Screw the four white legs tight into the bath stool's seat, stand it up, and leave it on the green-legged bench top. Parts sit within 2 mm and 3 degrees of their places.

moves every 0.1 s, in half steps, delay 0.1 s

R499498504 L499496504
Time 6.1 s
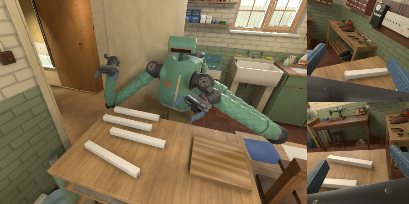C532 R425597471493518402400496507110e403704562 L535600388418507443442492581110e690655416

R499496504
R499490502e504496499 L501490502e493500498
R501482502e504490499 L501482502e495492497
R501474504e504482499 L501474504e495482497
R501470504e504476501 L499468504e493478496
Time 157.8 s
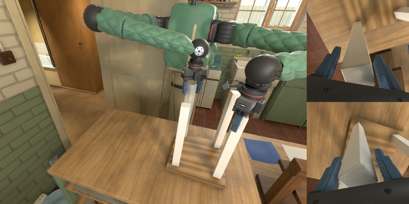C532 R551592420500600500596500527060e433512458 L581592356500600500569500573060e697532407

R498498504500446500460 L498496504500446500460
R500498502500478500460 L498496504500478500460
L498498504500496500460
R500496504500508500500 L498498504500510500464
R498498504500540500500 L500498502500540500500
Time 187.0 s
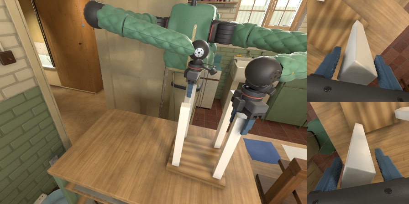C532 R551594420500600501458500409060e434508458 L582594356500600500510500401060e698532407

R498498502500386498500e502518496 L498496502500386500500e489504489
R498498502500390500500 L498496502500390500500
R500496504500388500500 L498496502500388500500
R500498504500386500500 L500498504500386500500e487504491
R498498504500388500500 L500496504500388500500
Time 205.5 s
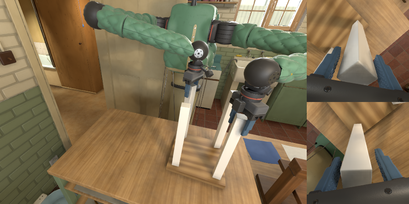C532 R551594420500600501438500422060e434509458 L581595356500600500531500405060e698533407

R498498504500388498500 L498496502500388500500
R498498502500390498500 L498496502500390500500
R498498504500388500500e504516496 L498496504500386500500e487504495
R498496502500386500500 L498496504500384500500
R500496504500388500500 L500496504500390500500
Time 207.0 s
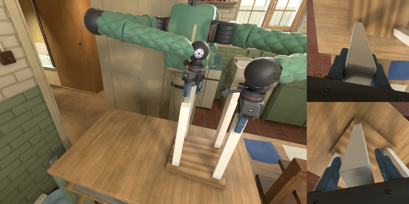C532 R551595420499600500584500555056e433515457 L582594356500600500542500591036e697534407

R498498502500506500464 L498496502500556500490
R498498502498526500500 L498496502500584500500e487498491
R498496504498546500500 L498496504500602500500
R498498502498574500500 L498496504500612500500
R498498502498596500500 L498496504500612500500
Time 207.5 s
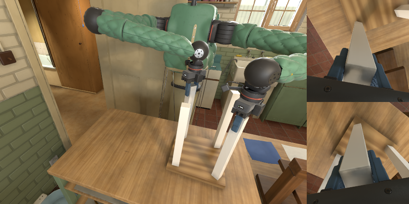C532 R551595420500600500591500542036e433515457 L582594356500600500584500554036e697533407

R498498504498606500500e508498495 L498496504500612500500e491500491
R498498504498610500500 L498496504500612500500
R498498504498614500500 L498498504500614500500
R498498502500614500500e508500495 L498498504500614500500e491502491
R498498502500612500500 L498498502500614500500
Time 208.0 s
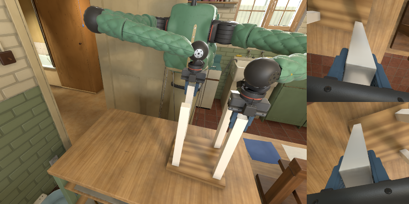C532 R551595420500600500588500452036e433514458 L581595356500600500591500458036e697534407

R500498504500612502500 L500498502500614500500
R500498502500612502500 L500498504500614500500e493502495
R500498502500610500500 L500498504500612500500
R498498502500612500500e504496498 L498498502500612500500
R500498502500614500500 L498498502500614500500
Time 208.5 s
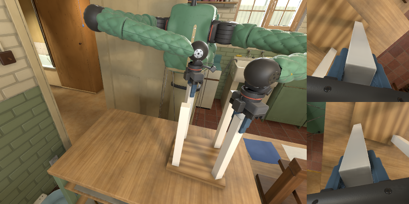C532 R551595420500600500507500400036e434512458 L581595356500600500512500401036e697533407

R500498502500612502500 L500498502500612500500
R500498502500612500500 L500498502500612500500e493500495
R498498502500614500500 L500498502500614500500
R500498502500602500500 L498498502500604500500
R500498502500584500500e504498498 L498496502500588500500
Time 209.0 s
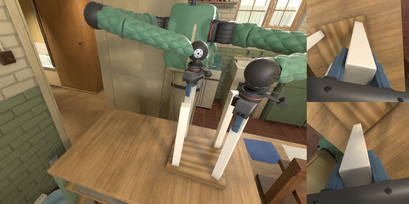C532 R551595420500600500425500434036e434509458 L581595356500600500428500430036e697532407

R500498502500572500500 L498496502500576500500e491498493
R500498502500574500500 L500498502500578500500
R498498502500574500500 L498498502500576500500
R498498500500572500500e506498495 L498496502500572500500
R498498500500566500500 L498496502500564500500
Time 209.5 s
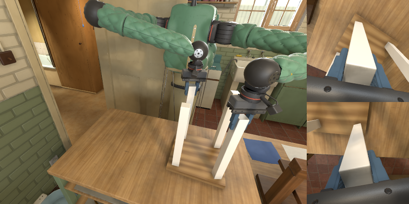C532 R551595420500600500400500508036e435507458 L582595356500600500400500506036e697532407

R498498500500556500500 L500496502500554500500
R496496502500552500500 L501498506500552500490
R496496504500546498500 L501496506500546500490
R496496504500536500500 L501496508500536500490
R496496502500524500500 L501496506500524500490
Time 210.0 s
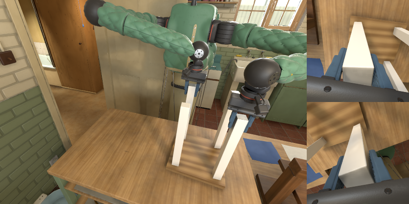C532 R551595420500600500412500547041e435506457 L581595356500600500411500546041e697532407

R494496503 L503496506500516500490
L503496506500514500490
hold
hold
hold
R494496503500496498525 L503496506500496500524
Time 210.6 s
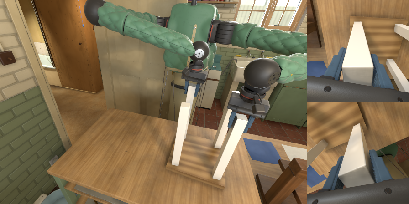C532 R552595420500600500414500552041e436506457 L581595356500600500414500551042e697533407

R494496503500480500500 L503496506500480500500
R494496503500476500500e504512496 L498496504500472500500e491500493
R496496502500478498500 L496498504500474500500
R498498504500480498500 L496496504500480500500
R498498504500484500500 L498496504500484500500
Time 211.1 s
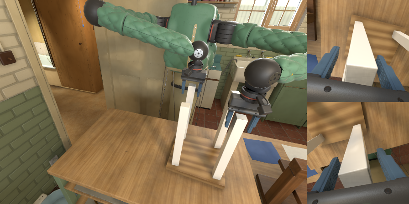C532 R551595420500600500406501535066e435506458 L581595356500600501406500533066e697532407

L503494512498490500500
R502496502500498500500 L506492523498494500500
R502498504 L514490543500494500500
L520488560500492500500
L531488581500490500500
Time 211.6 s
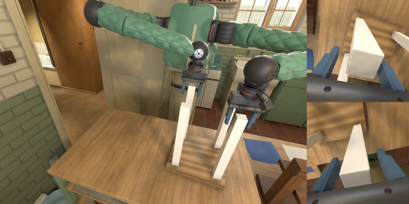C532 R551595420500600500405500530066e435507458 L584594362500600500403500525066e700532409

L538488595500488500500e544498536
L543492608502486500500e551494543
L543496608502484500500
L539502603502488500500
R498498502 L529506587500492500500
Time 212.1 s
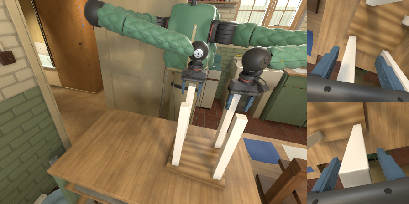C532 R551595420500600500405500530066e435507458 L594592387500600500401500513066e714531421

L520506574
L514504559
L507504544
L503502532
L500500518
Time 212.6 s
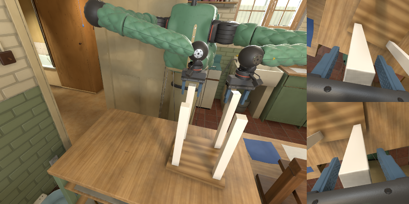C532 R551595420500600500405500530066e434507458 L599595402499600500401500510066e721532429

hold
hold
hold
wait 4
R501496506500498500460 L494496503500496500460
R503496508500498500460 L494496503500496500460
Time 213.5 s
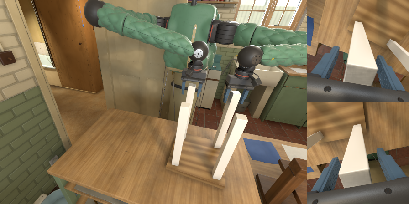C532 R551595420500600500405500530066e435507458 L599595403500600500401500510066e722532429

R501498508500500500460 L496498502500498500460
R500498504500504500460e506500495 L498498502500502500460
R498498504500506500490 L496498502500504500490
R498498504500506500490 L496498502500508500490
R498498504500506500490 L496498502500520500490
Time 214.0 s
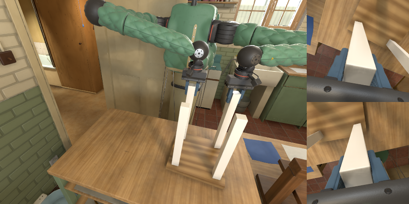C532 R551595420500600500405500530036e435506458 L598595403500600500400500509036e721532428

L496498504500536500500
R498498504500506500500 L496498504500546500500
L498498504500548500490e498496496
R498498504500506500500 L496498504500546500490
L499498506500542500490
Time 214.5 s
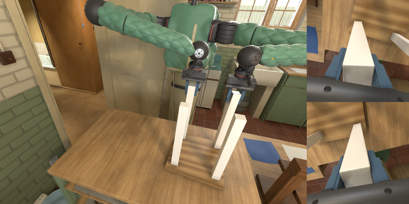C532 R552595420500600500406500533036e435506458 L598595403500600500406500533041e721532428

R498498502500506500500 L499498506500538500490
L499498506500534500490
L498498504500526500490
L496498504500516500490
L496498502500512500490
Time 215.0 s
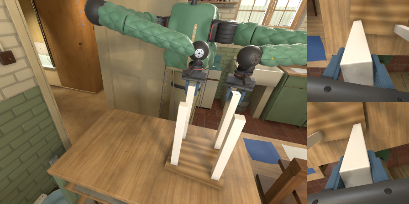C532 R552595420500600500406500534036e435505457 L598595403500600500413500550044e721532428

hold
R496498502500504500530 L496496504500506500522
R496498502500502500500 L496498504500488500500
R496498502500500500500 L498496504500470500500
R498498504500498500500 L498496502500464500500
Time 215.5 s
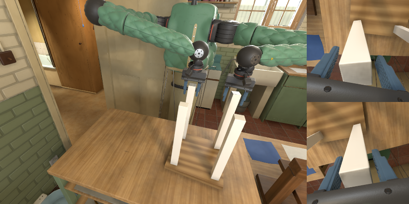C532 R551595420500600500406500534061e435505458 L598595403500600500411500545066e721532428

L500496504500468500500
R501496506500498500500 L500498504498472500500
R500496504500498500506 L500496504498478500506
R498490496 L498490496
R495482486 L495480486500496500500
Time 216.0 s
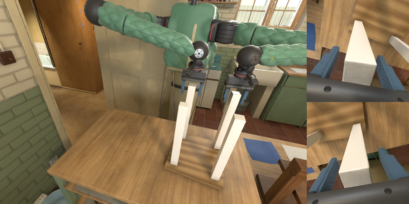C532 R551595420500600500405500532072e435505457 L598595403500600500402500521068e721533428

R487468469498498498500 L489468471
R481454456494494501500e498502502 L488456459504496500500e480486478
R472446445482482504500e495476511 L492448461514478499500
R466448439469466507500e492462517 L499444472522460498500
R462454440456454507500e477466527 L509452491530450499500
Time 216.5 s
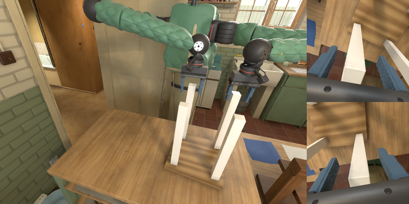C532 R548587411499600495404501527072e434502459 L596587395500600504401500514072e718530425

R460466448454450505500 L517464508532444503500
R455482452454450499500 L522486520533442505500
R451496451451450495500 L525506524533442509500
R449522451453450491500e423564552 L523534524531444511500
R451544451454450487500e423584554 L522560522530444515500
